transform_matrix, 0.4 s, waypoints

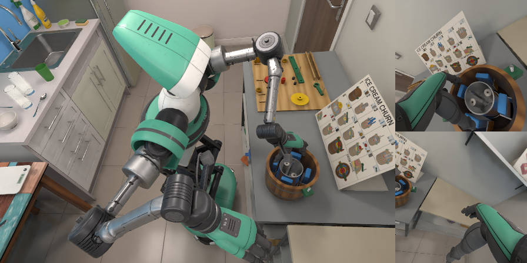R 348 -414 430, 0 0 -100, 100 -1 0, 96, tips 15 -12 123, 21 106 124, 4 106 125, -13 107 122, -28 104 102. L 468 -12 172, 1 -1 -100, -83 -56 -1, 96, tips 15 10 123, 23 -103 125, 6 -100 125, -10 -40 66, -22 -39 60. Base. Camera 368 -540 1004, -29 53 -80, 94 32 -13
right matrix: 0.009 1.000 0.000 0.348 1.000 -0.009 0.001 -0.414 0.001 0.000 -1.000 0.430; gripper: 0.096; thumb: 0.015 -0.012 0.123; index: 0.021 0.106 0.124; middle: 0.004 0.106 0.125; ring: -0.013 0.107 0.122; little: -0.028 0.104 0.102
left matrix: 0.562 -0.827 0.015 0.468 -0.827 -0.562 -0.008 -0.012 0.014 -0.008 -1.000 0.172; gripper: 0.096; thumb: 0.015 0.010 0.123; index: 0.023 -0.103 0.125; middle: 0.006 -0.100 0.125; ring: -0.010 -0.040 0.066; little: -0.022 -0.039 0.060
base: 0.000 0.000 0.000

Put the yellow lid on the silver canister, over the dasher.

right matrix: 0.009 1.000 0.001 0.348 1.000 -0.009 0.001 -0.414 0.001 0.000 -1.000 0.430
left matrix: 0.562 -0.827 0.014 0.467 -0.827 -0.562 -0.008 -0.011 0.014 -0.008 -1.000 0.178; thumb: 0.015 0.012 0.123; index: 0.023 -0.105 0.124; middle: 0.006 -0.106 0.126; little: -0.021 -0.039 0.059
